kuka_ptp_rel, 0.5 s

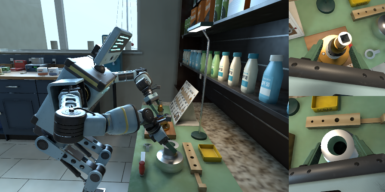R joints 130 72 -103 118 -122 49 48, 584 -329 105, 64 15 -76, 21 -98 -2, 79. L joints 131 26 -95 117 56 -68 -111, 544 -1 155, 56 -32 -77, -50 -87 0, 70. Torso joints 259. Base. Camera 480 -1055 559, -3 96 -28, 100 4 1

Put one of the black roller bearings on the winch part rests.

R: PTP_REL {A1 0.04, A2 -0.08, A3 0.02, A4 -0.08, A5 0.07, A6 0.03, A7 -0.03}
R: GRIP(68.8)
L: PTP_REL {A1 -0.52, A2 -0.39, A3 -0.12, A4 -1.14, A5 -0.10, A6 0.53, A7 -0.86}
L: GRIP(34.9)
